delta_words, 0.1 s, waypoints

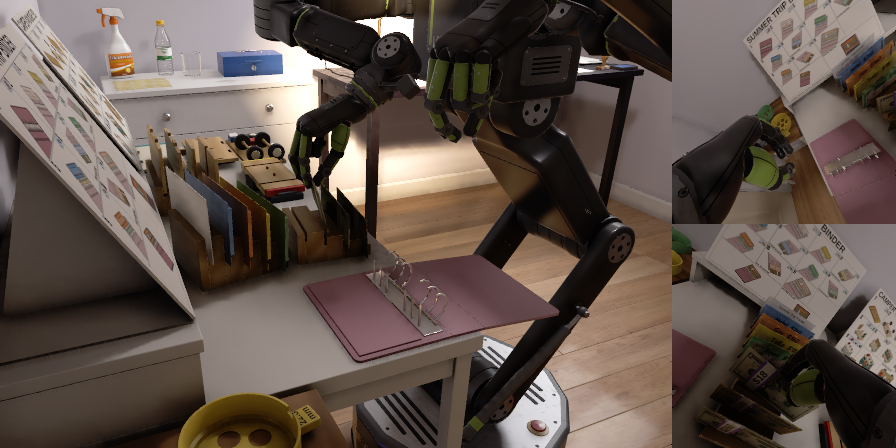R -31 299 842, -16 99 -6, -94 -17 -30, 0, tips 16 47 122, 20 59 127, 3 58 127, -10 40 66, -21 39 59. L 135 153 600, 0 100 0, 90 0 44, 11, tips 15 -34 124, 24 -60 125, 6 -61 125, -10 -40 66, -22 -39 59. Base. Camera 418, 0 41 91, 100 0 0

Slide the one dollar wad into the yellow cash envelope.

R left 6 up 47 near 2 tipaway 0t501512494i500493498m500496498r500500500l500500500 L right 0 tipaway 0 close 1t500500500i500500500m500500500r500500499l500500501 B500500500
